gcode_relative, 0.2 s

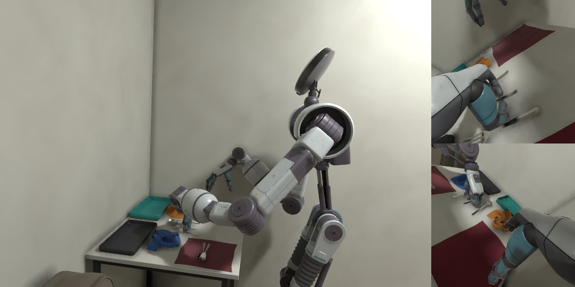R 506 -283 157, 0 0 -100, 92 39 0, 119, tips 21 -14 152, 30 130 154, 6 130 155. L 631 9 1, 0 0 -100, -3 100 0, 8, tips 24 -38 133, 26 -79 136, 9 -54 92. Base. Camera 266 1489 704, 16 -98 -14, -98 -17 6

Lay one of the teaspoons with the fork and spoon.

T2 G91 G1 X-0.2 Y-0.1 Z-0.5 A0.0 B0.0 C0.0 S5.7
T2 M100 (thumb) 0.1 -2.9 0.0
T2 M100 (index) 0.6 3.7 0.1
